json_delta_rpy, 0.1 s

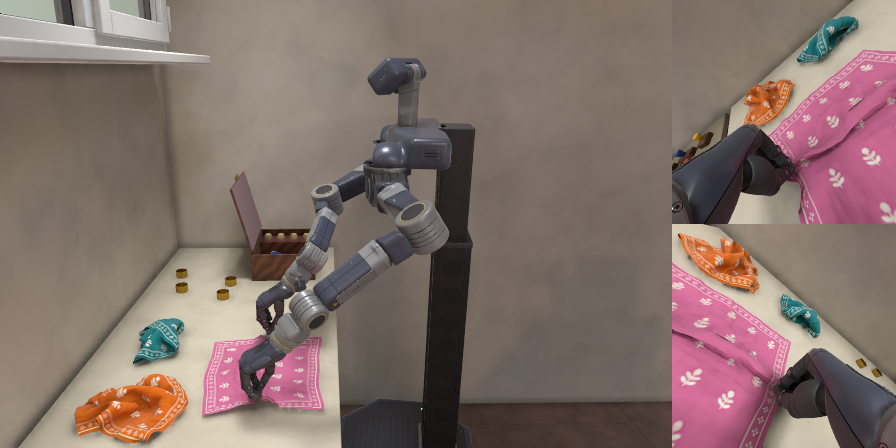R 389 320 843, 2 0 -100, 99 15 2, 0, tips 14 44 123, 22 52 126, 3 50 125, -13 51 122, -27 53 109. L 347 597 842, 2 0 -100, -99 -14 -2, 0, tips 13 -46 122, 22 -48 125, 3 -46 125, -12 -47 122, -28 -49 109. Base. Camera 42 1574 1542, 12 -95 -29, -99 -13 0

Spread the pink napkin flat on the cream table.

{"right": {"position": {"x": 0.6, "y": 0.6, "z": -0.4}, "thumb": {"thumb_x": -0.2, "thumb_y": -1.8, "thumb_z": -0.4}, "index": {"index_x": 0.3, "index_y": 1.7, "index_z": 0.4}, "middle": {"middle_x": 0.1, "middle_y": 1.1, "middle_z": 0.3}, "ring": {"ring_x": 0.0, "ring_y": 1.5, "ring_z": 0.0}, "little": {"little_x": -0.7, "little_y": 1.1, "little_z": -0.1}}}
